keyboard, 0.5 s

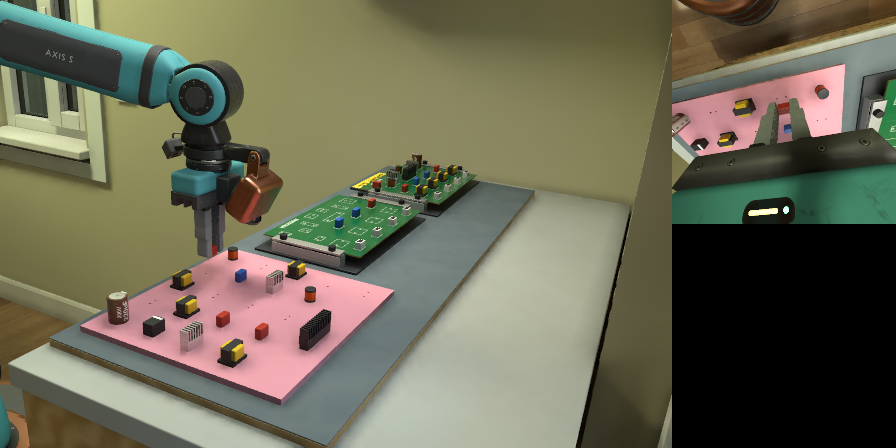R -169 348 863, 0 100 0, 46 0 89, 17. Camera 409, 2 33 94, 100 -5 0

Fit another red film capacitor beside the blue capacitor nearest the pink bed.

> d80 r8 w57 x17
